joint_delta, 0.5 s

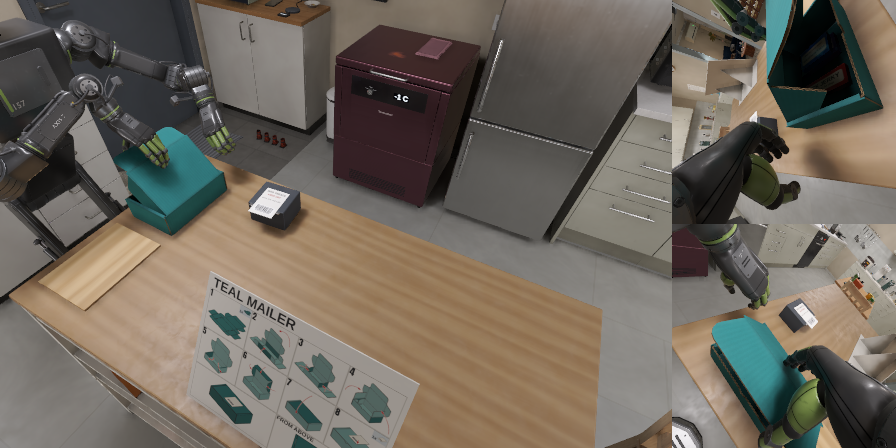R joints 70 11 -65 105 48 -100 57, 446 51 1029, -12 -4 -99, 93 36 -13, 96, tips 15 -12 122, 21 100 125, 4 106 125, -12 107 121, -28 104 102. L joints 36 46 -26 105 54 -74 -37, 540 275 966, 34 30 -89, -52 85 8, 42, tips 15 -18 124, 21 -75 125, 4 -76 125, -13 -76 121, -28 -78 109. Torso joints 460. Base. Camera 1353 -508 1702, -32 63 -71, 88 47 3

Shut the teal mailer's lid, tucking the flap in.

R499500500499502499499489t500502500i500491502m500500500r500500500l500500500 L500500500501500500500499t500500500i500500500r500500501l500500500 B500500500
